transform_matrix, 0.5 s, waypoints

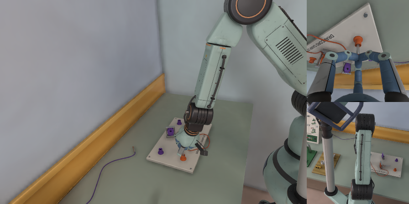R 340 231 864, 41 -3 -91, 52 83 21, 0, tips 0 -6 132, 6 5 133, -6 5 133. Base. Camera -137 689 1460, 72 -51 -47, -62 -78 -10
matrix: -0.751 0.520 0.408 0.340 0.558 0.829 -0.030 0.231 -0.353 0.205 -0.913 0.864; gripper: 0.000; thumb: 0.000 -0.006 0.132; index: 0.006 0.005 0.133; middle: -0.006 0.005 0.133
base: 0.000 0.000 0.000

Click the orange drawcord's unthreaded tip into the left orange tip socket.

matrix: -0.751 0.521 0.406 0.340 0.558 0.829 -0.031 0.230 -0.353 0.203 -0.913 0.866; gripper: 0.014; thumb: 0.000 -0.018 0.133; index: 0.015 0.008 0.133; middle: -0.015 0.009 0.133
